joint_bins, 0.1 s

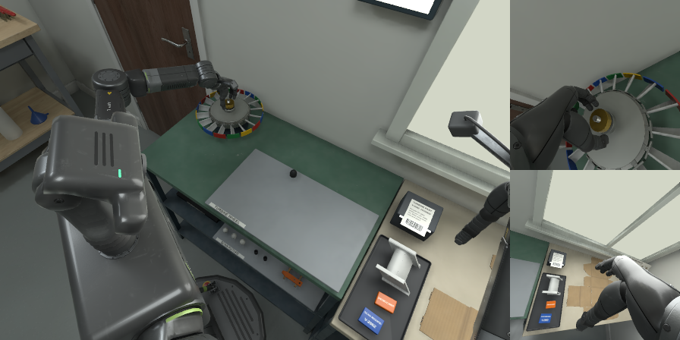R joints 120 45 -71 78 -98 103 -148, 501 -285 541, 0 0 -100, 100 0 0, 96, tips 15 -12 123, 21 106 124, 4 106 125, -13 107 122, -28 104 102. L joints 78 82 -89 84 61 -51 50, 470 601 130, 0 0 -100, -82 -57 0, 58, tips 15 -10 124, 24 -83 125, 6 -83 126, -10 -40 66, -22 -39 59. Torso joints 340. Base. Camera 101 -289 943, 29 52 -80, 87 -50 -1

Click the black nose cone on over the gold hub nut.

128 128 128 128 128 128 128 255 128 128 128 128 128 128 128 128 128 128 128 128 128 128 128 130 129 130 129 129 125 125 153 128 128 128 128 128 128 128 128 128 128 128 128 128 128 128 128 128 128 128
